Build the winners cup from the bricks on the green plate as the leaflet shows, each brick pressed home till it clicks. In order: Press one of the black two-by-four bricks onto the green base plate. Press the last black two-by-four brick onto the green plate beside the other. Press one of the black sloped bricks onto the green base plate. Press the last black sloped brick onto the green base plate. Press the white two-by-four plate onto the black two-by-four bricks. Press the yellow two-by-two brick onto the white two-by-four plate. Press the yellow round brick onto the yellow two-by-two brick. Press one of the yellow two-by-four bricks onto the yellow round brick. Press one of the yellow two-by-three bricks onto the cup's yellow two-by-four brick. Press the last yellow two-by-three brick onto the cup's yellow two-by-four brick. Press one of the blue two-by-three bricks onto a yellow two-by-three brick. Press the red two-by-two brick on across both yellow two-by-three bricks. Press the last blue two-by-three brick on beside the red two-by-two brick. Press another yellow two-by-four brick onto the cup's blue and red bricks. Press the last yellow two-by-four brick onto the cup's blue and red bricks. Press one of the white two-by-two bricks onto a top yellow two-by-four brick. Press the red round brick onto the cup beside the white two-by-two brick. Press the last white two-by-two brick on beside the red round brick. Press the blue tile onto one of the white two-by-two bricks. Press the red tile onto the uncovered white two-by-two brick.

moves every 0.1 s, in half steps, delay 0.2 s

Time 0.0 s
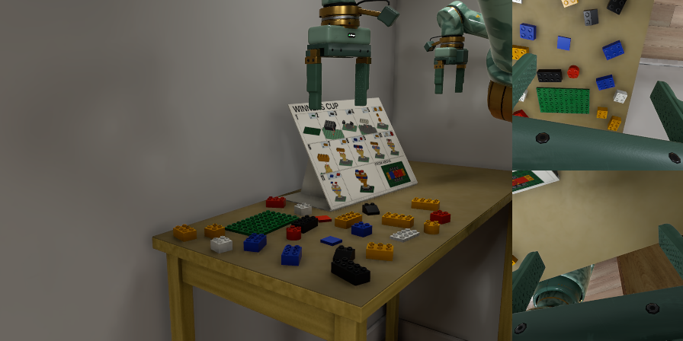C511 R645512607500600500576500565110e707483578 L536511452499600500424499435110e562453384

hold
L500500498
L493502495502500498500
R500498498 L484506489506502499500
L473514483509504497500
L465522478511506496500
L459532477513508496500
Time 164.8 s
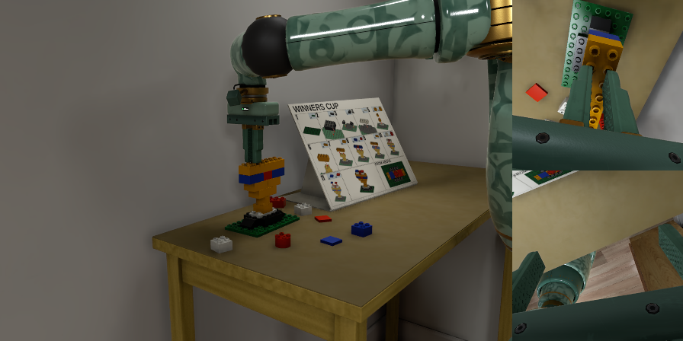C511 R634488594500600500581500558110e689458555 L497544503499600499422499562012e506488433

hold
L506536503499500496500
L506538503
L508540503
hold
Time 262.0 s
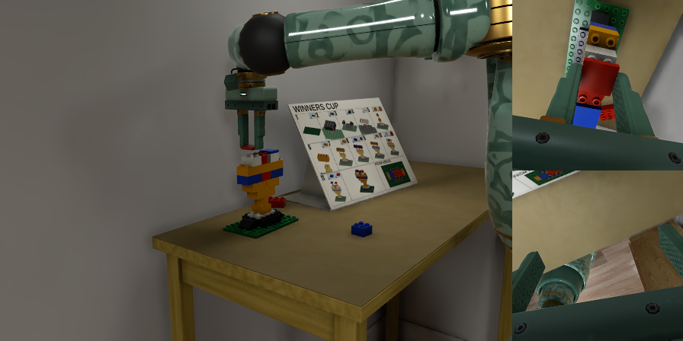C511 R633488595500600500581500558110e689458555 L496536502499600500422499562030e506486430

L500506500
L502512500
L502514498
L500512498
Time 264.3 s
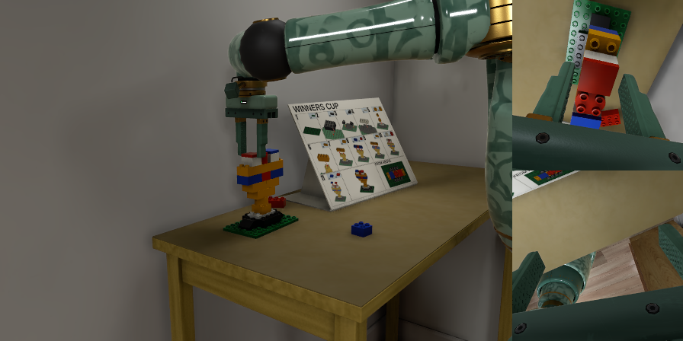C511 R634488595500600500581500558110e689457555 L496540502499600499422500562043e506488431

L504466499
L505464495
L509466494
L514466492
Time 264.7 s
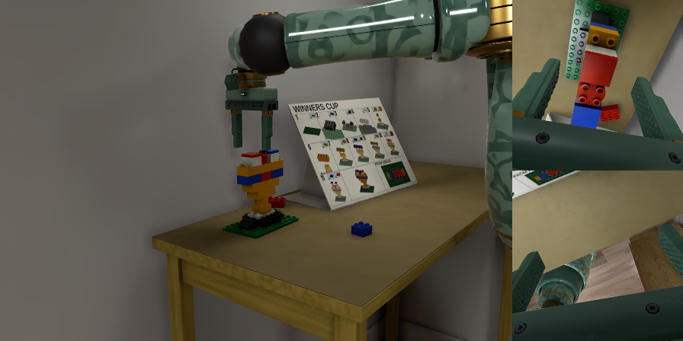C511 R633488595500600500581500558110e689457555 L497535502499600499422499562069e506486431

L520462489
L522460488500500498500
L527458486
L529456485
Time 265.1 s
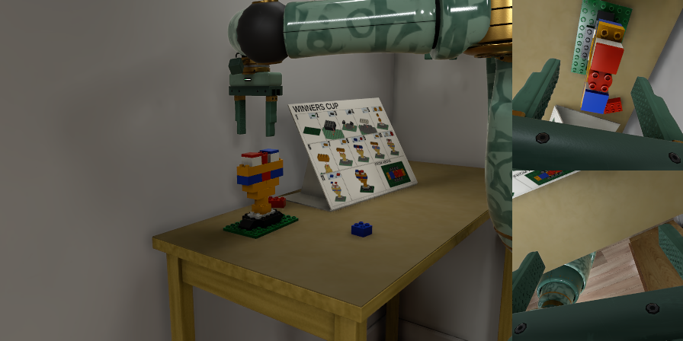C511 R633488595500600500581500558110e689457555 L499527500499600499422499562069e505481429

L529460487
L522468488
L516478491
L509488495
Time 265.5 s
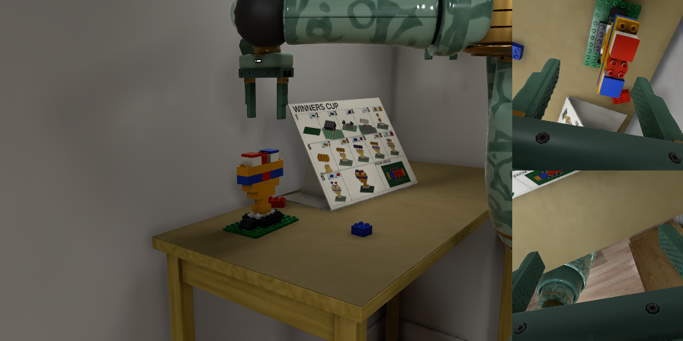C511 R633488595500600500581500558110e689457555 L505518497499600500422499562069e504476426

L505494497
hold
hold
L500500500
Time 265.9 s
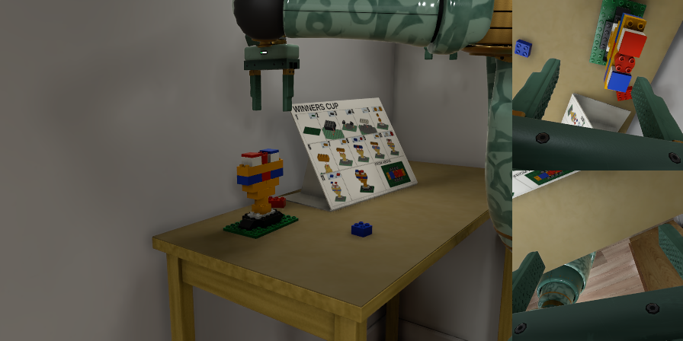C511 R633488595500600500581500558110e689458555 L508515496500600500422500562069e504474426

hold
hold
hold
hold
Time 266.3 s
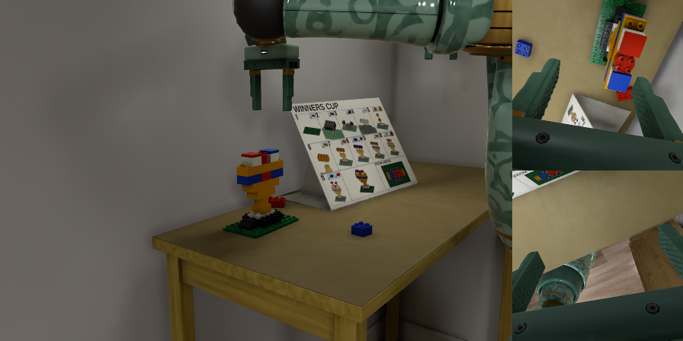C511 R633488595500600500581500558110e689458555 L508515496500600500422500562069e504474426

hold
hold
hold
hold
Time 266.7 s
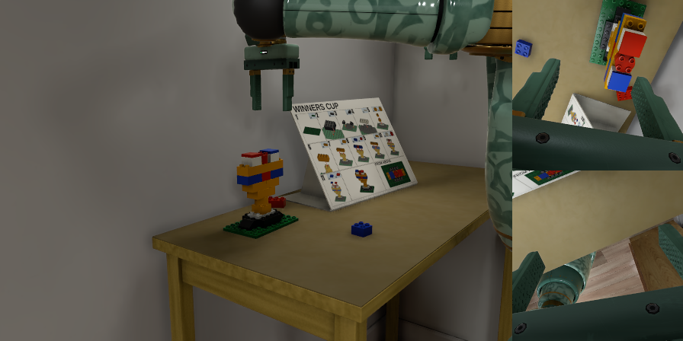C511 R633488595500600500581500558110e689458555 L508515496500600500422500562069e504474426

done
